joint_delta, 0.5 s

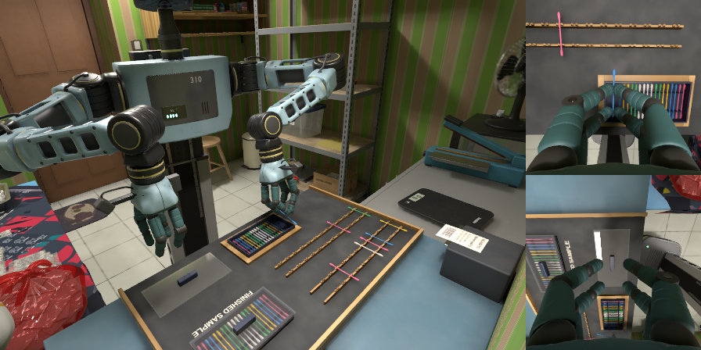R joints 74 45 -70 99 -100 100 40, 490 -191 145, 0 0 -100, -98 -21 0, 26, tips 19 -21 131, 19 21 131, -19 21 131, -19 -21 131. L joints 97 39 -112 120 -111 73 7, 440 122 79, 27 5 -96, 21 -98 1, 0, tips 19 6 131, 19 -7 131, -19 -9 131, -19 8 131. Torso joints 709. Base. Camera 986 -249 492, -78 45 -43, 51 86 -4

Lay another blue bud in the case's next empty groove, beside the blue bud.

R501500500500500501500501t500500500i500500500m500500500r500500500 L484487499517509502526500t500497499i500503498m500505498r500495498 B500500500
